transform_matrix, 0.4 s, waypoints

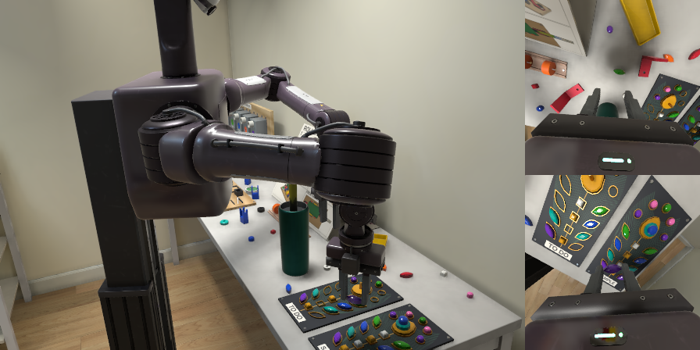R 393 -118 907, 0 0 -100, 89 -45 0, 33. L 393 230 914, 0 -1 -100, 56 -83 1, 44. Base. Camera 226 -892 1460, -2 94 -33, 100 0 -5
right matrix: 0.451 0.892 -0.002 0.393 0.892 -0.451 -0.001 -0.118 -0.002 -0.002 -1.000 0.907; gripper: 0.033
left matrix: 0.830 0.558 0.001 0.393 0.558 -0.830 -0.006 0.230 -0.002 0.006 -1.000 0.914; gripper: 0.044
base: 0.000 0.000 0.000

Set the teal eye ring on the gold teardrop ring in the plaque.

right matrix: 0.443 0.896 -0.003 0.358 0.896 -0.443 -0.002 -0.084 -0.003 -0.002 -1.000 0.890; gripper: 0.000
left matrix: 0.852 0.524 0.000 0.293 0.524 -0.852 0.000 0.341 0.000 -0.001 -1.000 0.917
